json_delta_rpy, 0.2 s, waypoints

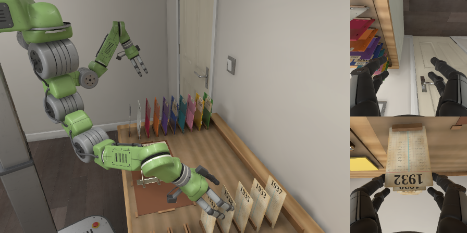R 367 -669 152, 67 -26 -70, 36 93 0, 89, tips 18 -52 147, 18 53 147, -18 52 147, -18 -53 147. L 589 218 288, 39 -15 -91, 35 94 0, 94, tips 18 55 147, 18 -55 147, -18 -55 147, -18 54 147. Base. Camera -48 -1060 719, 50 73 -46, 82 -57 -1

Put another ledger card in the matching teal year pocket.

{"right": {"position": {"x": 0.0, "y": 0.0, "z": -2.2}, "rotation": {"roll": 0.1, "pitch": 0.1, "yaw": 0.0}, "grip": 0.71, "thumb": {"thumb_x": 0.0, "thumb_y": -1.2, "thumb_z": 0.0}, "index": {"index_x": 0.0, "index_y": 0.5, "index_z": 0.1}, "middle": {"middle_x": 0.0, "middle_y": 1.3, "middle_z": 0.2}, "ring": {"ring_x": 0.0, "ring_y": 0.2, "ring_z": 0.1}}, "left": {"grip": 0.75, "thumb": {"thumb_x": 0.0, "thumb_y": 0.9, "thumb_z": 0.0}, "index": {"index_x": 0.0, "index_y": 0.0, "index_z": -0.1}, "middle": {"middle_x": 0.0, "middle_y": 0.1, "middle_z": -0.1}, "ring": {"ring_x": 0.0, "ring_y": 0.3, "ring_z": 0.0}}, "base": {"forward": 0.0, "left": -0.1, "turn_left": 0.0}}
